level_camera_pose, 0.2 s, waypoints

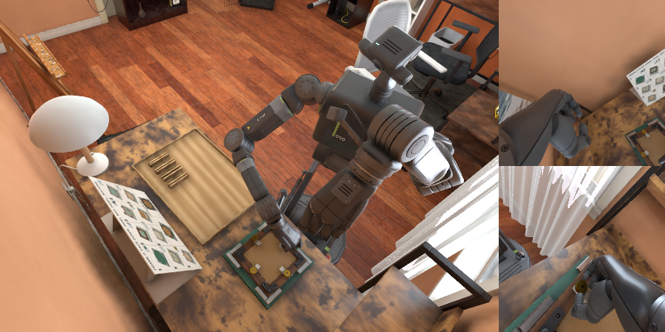R 233 1091 444, -1 100 0, 86 1 -51, 16, tips 17 25 107, 17 69 108, 6 43 74, -10 40 66, -21 39 59. L 174 524 259, 0 100 0, 75 0 66, 6, tips 17 -32 106, 18 -62 108, 6 -43 74, -10 -41 66, -22 -39 59. Base. Camera 1145, 7 81 59, 100 -8 0
R558773361499600500586501449016t500500500i500500500m500500500r500500500l500500500 L544631315500600500575500566006t500500500i500500500m500500500r500500500l500500500 B500500500

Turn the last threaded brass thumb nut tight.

R559772361501600500600499492009t501505500i501495500m500500499 Lt500500501
